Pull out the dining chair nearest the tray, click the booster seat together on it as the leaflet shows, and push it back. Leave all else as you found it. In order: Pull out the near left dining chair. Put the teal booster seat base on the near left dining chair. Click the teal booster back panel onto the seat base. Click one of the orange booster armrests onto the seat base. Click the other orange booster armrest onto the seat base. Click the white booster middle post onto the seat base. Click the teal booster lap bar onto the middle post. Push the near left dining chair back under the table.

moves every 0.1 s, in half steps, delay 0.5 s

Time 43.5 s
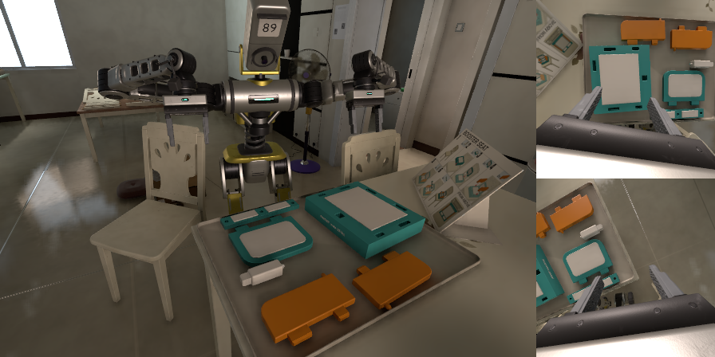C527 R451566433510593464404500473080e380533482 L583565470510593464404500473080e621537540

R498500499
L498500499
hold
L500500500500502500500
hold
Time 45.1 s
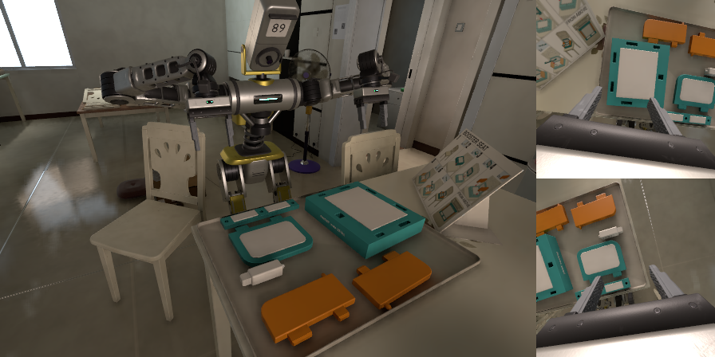C527 R468566428515593466409500459080e392533464 L593565484515593466408500460080e620537562

B500500575
B500500574
B500500572
B500500567
B500500559
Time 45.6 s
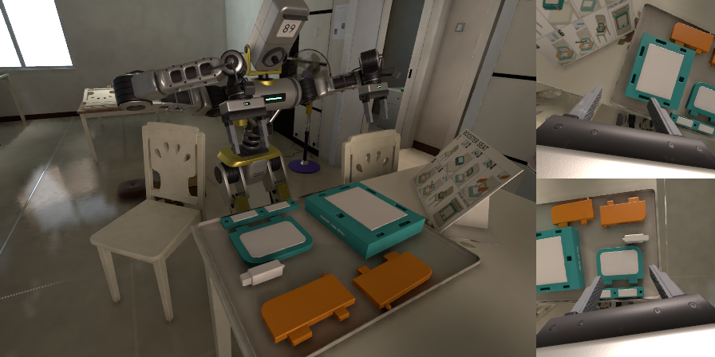C527 R495566425522593470420500440080e413533444 L605565508522593470419500441080e614537590

L499500498 B500500550
B500500540
B500500528
R499500498 B500500515
R496500498 L501500497 B503500505
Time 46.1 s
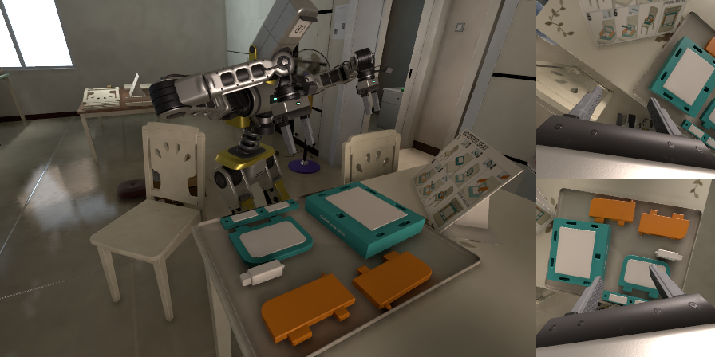C527 R528566431529593477439500421080e444533427 L611565541530593477439500421080e598537622

B513500500
R502500499 B524500499
B527500500
B517500500
hold
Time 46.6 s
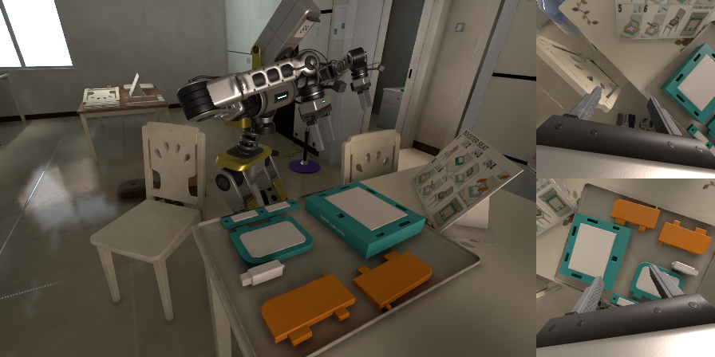C527 R543566437532593481450500413080e461533421 L611566557533593481450500414080e587537635

hold
hold
hold
hold
hold
